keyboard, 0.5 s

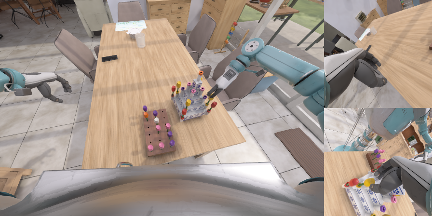R 270 430 366, -10 99 11, -77 -1 -64, 28, tips 16 24 124, 21 68 126, 3 67 126. L -414 352 292, 0 100 0, -7 0 -100, 41, tips 15 -19 124, 21 -75 126, 4 -75 125. Base. Head -2 57. Camera 671, 0 84 54, 100 0 0

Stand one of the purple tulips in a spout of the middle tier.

R> a63 r3 s54 k2 l2 z11 thumb -1 -1 0 index 0 2 0 middle 0 3 -1
